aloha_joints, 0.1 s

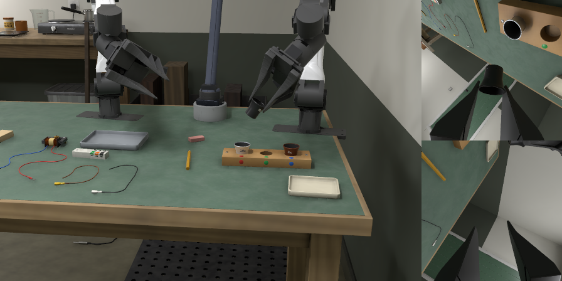R joints 28 -7 132 -15 68 51, 384 -20 173, 59 74 -32, -22 54 81, 46. L joints 0 -22 132 23 59 14, 359 204 145, 63 -51 -59, 20 83 -52, 36. Camera 1456 371 417, -92 -23 -31, -25 97 0
[-0.004, -0.383, 2.304, 0.403, 1.028, 0.246, 0.49, 0.488, -0.127, 2.312, -0.260, 1.189, 0.897, 0.61]

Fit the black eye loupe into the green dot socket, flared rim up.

[0.048, -0.422, 2.326, 0.435, 1.150, 0.159, 0.35, 0.470, -0.178, 2.268, -0.073, 1.200, 0.744, 0.61]
